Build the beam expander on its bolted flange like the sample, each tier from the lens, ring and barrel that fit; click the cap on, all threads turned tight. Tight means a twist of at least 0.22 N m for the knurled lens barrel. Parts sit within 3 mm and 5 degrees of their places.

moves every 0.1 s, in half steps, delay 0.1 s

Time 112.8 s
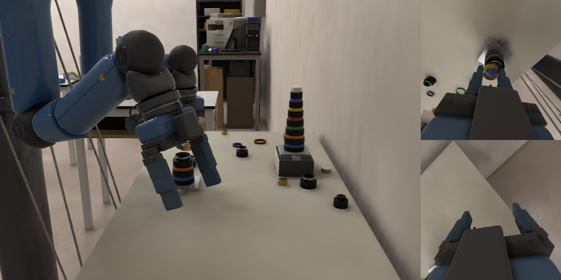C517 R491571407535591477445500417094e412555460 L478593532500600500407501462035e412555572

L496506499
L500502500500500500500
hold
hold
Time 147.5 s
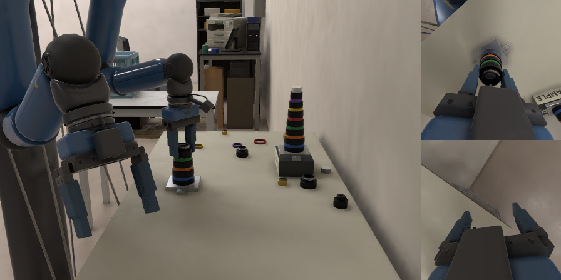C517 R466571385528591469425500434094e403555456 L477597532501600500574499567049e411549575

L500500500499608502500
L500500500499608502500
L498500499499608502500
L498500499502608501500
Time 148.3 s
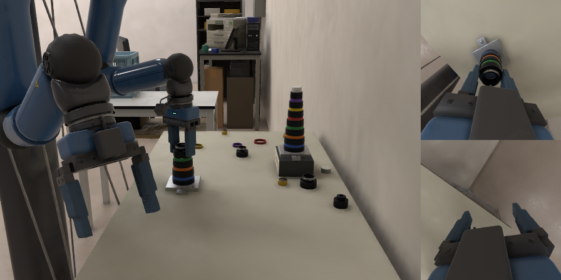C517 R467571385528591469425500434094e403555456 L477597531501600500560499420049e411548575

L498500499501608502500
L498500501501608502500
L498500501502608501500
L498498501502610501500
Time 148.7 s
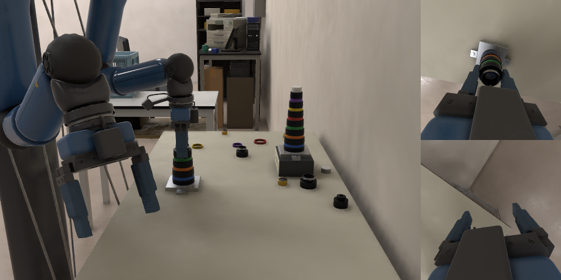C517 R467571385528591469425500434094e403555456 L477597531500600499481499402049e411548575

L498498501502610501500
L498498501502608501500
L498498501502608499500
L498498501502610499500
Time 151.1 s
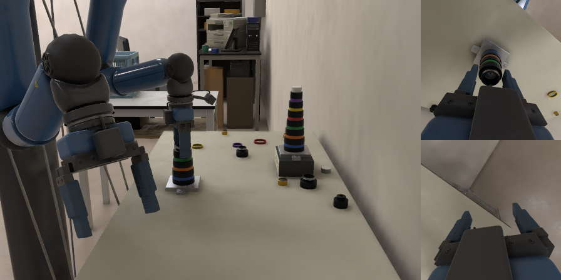C517 R467571385528591469425500434094e403555456 L477597531500600500452500588057e411549575

L500500500500390500500
L500500500500392500500
L500500500500392500500
L500500500498392499500
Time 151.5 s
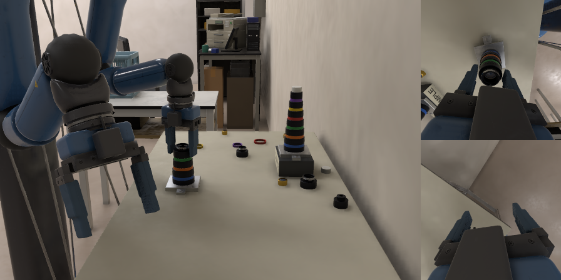C517 R467571385528591469425500434094e403555456 L477597531500600501403500523057e411549575

L500498500498392499500
L499498502500398500500
L500500500500438500500
L500500500500480500500
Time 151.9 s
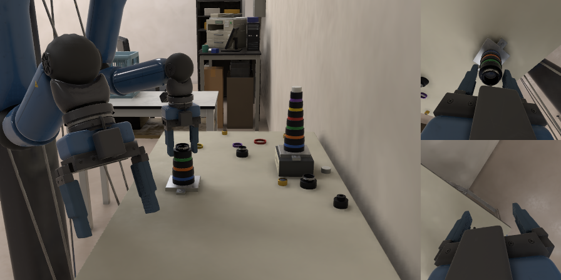C517 R467571385528591469425500434094e403555456 L477597532500600500414500449057e411549575

hold
L500500500500500500484
hold
hold
hold
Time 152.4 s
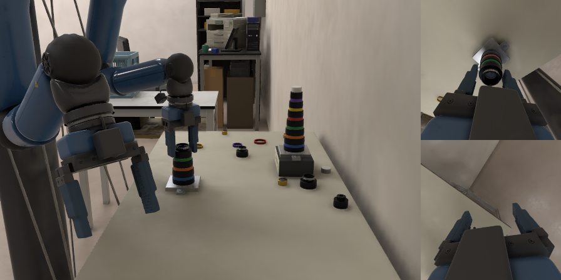C517 R467571385528591469425500434094e403555456 L477597532500600500416500446054e411549575

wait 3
L500500500500500500490
hold
hold
L500500500500544500500
L500500500500588500500
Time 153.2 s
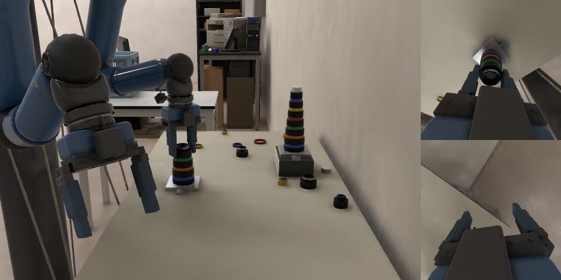C517 R467571385528591469425500434094e403555456 L477597532500600500409500458049e411549575

L500500500500602500500
L500500500502604501500
L498498499502604501500
L498498499500602500500
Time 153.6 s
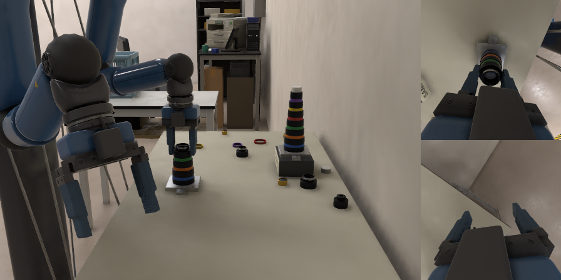C517 R467571385528591469425500434094e403555456 L477597532501600500406500535049e411549575

L498498499499602502500
L498498499500604500500
L498498499502604501500
L498498499502598501500
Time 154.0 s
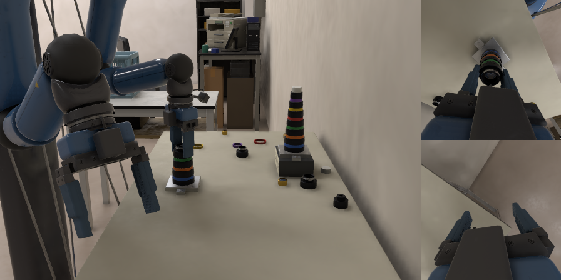C517 R467571385528591469425500434094e403555456 L477597531500600500458500591049e411549575

L499498502500562500500
L500500500500522500500
L500500500
hold
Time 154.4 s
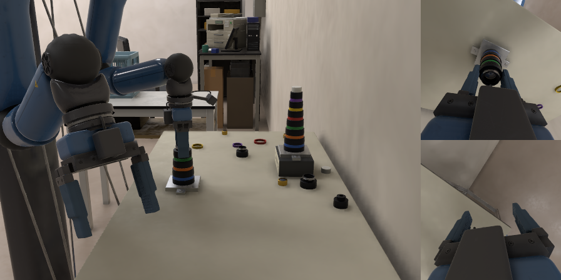C517 R467571385528591469425500434094e403555456 L477597531501600500483500598049e411548575

L500500500500506500510
L500500500500506500508
hold
hold
hold
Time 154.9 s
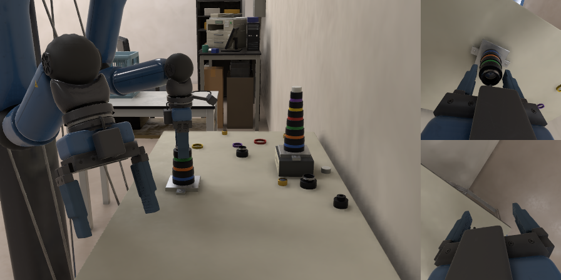C517 R467571385528591469425500434094e403555456 L477597531501600500485500599057e411549575

hold
hold
hold
L499482502500496500500
L503466503500492500500
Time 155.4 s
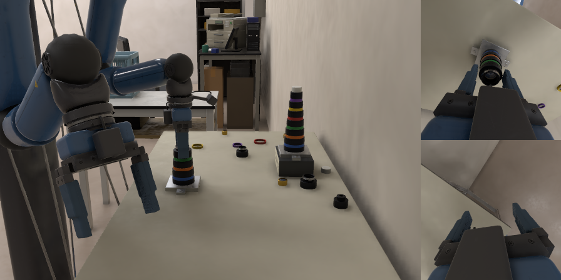C517 R467571385528591469425500434094e403555456 L477595532501600500484500599057e411549575

L529468510500486500500
L555480520500484500488
L579492531499482502500
L591500538501482502500
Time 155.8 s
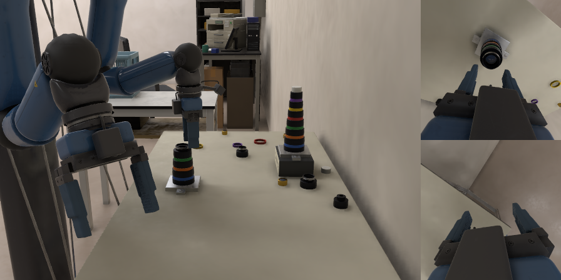C517 R466571385528591469425500434094e403555456 L488591536500600499473501596057e417552566

L596502546502482501500
L594504551501484498500
L590502559501484498500
L585500562502482499500
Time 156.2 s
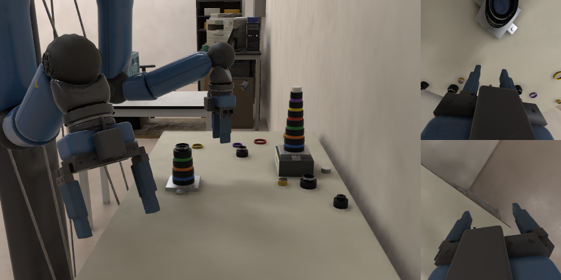C517 R467571385528591469425500434094e403555456 L509591547500600499460501592045e433555557

L582498565502482499500
L581496569501482498500
L578492572501482498500
L575490576502484499500
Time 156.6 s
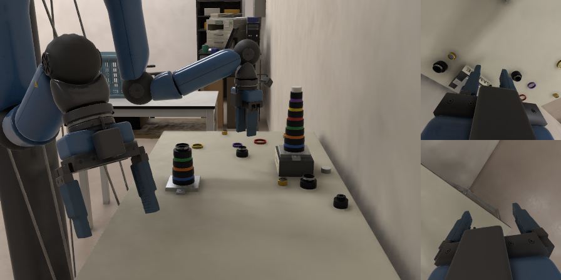C517 R467571385528591469425500434094e403555456 L527590562500600499447501585045e451555557

L570488578502484501500
L568488582500482500500
L563486583501482498500
L560484586502482499500
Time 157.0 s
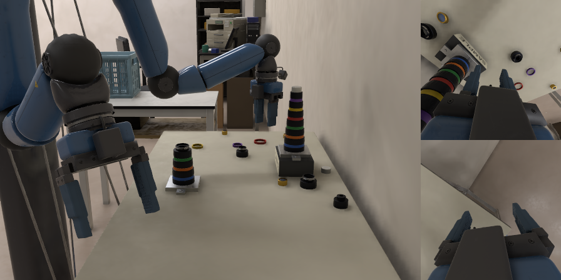C517 R467571385528591469425500434094e403555456 L542588580500600499437500577045e467551563

L558484587502482499500
L553484588501484498500
L548486591500484500500
L546486595502482501500
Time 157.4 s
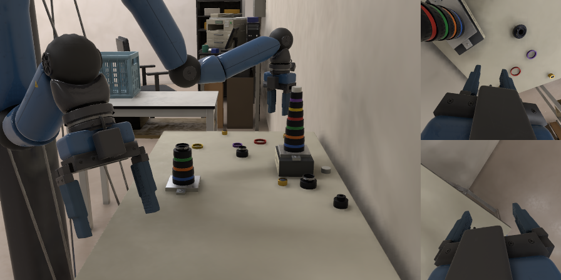C517 R467571385528591469425500434094e403555456 L555584600500600499427500568045e482543572

L543486596502482499500
L539488597501482498500
L534490598501482498500
L530490599501484498500
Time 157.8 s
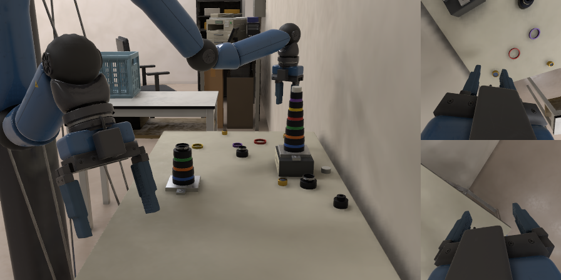C517 R467571385528591469425500434094e403555456 L564582621500600500418500557045e493532584

L524490589502486501500
L518492575502488501500
L512496555501492498500
L509496537
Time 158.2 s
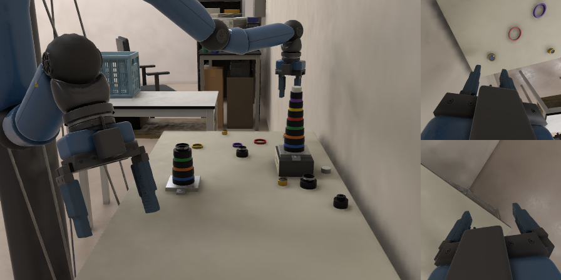C517 R467571385528591469425500434094e403555456 L568581638500600499413500550045e501519595

L505496520
hold
hold
hold
